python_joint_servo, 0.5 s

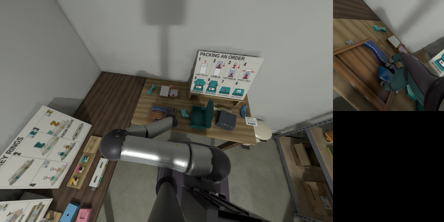R joints -91 78 -47 127 -5 -38 75, 395 228 836, 15 2 -99, 96 25 15, 51, tips 15 13 124, 24 78 125, 6 80 125, -10 40 61, -22 40 55. Torso joints 766. Base. Camera 5 168 1633, 47 8 -88, 18 -98 0
arm.servo_j([-1.594, 1.363, -0.822, 2.225, -0.085, -0.664, 1.318])
arm.gripper.move(0.051)
arm.move_thumb(0.015, 0.013, 0.124)
arm.move_index(0.024, 0.078, 0.125)
arm.move_middle(0.006, 0.080, 0.125)
arm.move_ring(-0.010, 0.040, 0.061)
arm.move_little(-0.022, 0.040, 0.055)
torso.move(0.766)
base.move(0.000, 0.000, 0.000)

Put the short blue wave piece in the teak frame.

arm.servo_j([-1.578, 1.430, -0.846, 2.201, -0.023, -0.720, 1.319])
arm.gripper.move(0.048)
arm.move_thumb(0.015, 0.015, 0.125)
arm.move_index(0.024, 0.079, 0.125)
arm.move_middle(0.006, 0.079, 0.125)
arm.move_ring(-0.010, 0.040, 0.065)
arm.move_little(-0.022, 0.040, 0.058)
